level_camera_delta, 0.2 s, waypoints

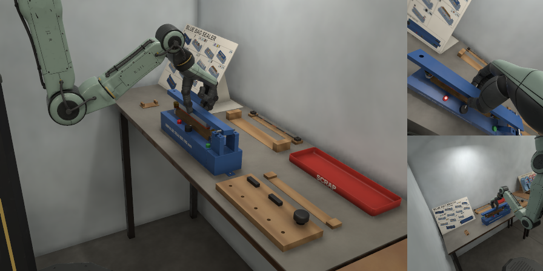R -14 536 1319, -9 100 -3, 86 9 50, 28, tips 19 34 148, 30 81 150, 7 81 150, -14 52 67. Base. Camera 671, 1 43 90, 100 -2 0

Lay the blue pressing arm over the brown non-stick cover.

R499501500502500495485t503534487i498482495m499482493r500500500 B500500500
